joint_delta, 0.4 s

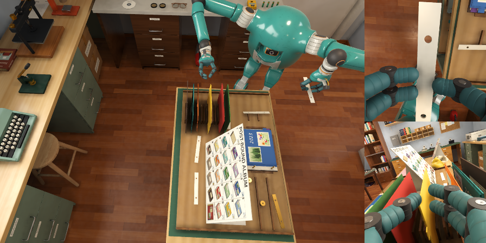R joints 131 99 -117 124 -56 -27 -106, 611 -209 1000, 82 57 -3, 55 -81 -20, 8, tips 0 -13 145, 12 12 147, -12 12 147. L joints 143 90 -80 102 -62 110 -10, 452 300 1062, 0 -1 -100, 53 -85 1, 14, tips 0 16 129, 12 -15 131, -12 -15 131. Torso joints 347. Base. Camera 1397 133 2002, -40 -26 -88, -55 83 0

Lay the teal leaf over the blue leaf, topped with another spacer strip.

R392541492450299433559501t500500500i500500500m500500500 L500500500500500500500486t500498498i500503499m500503499
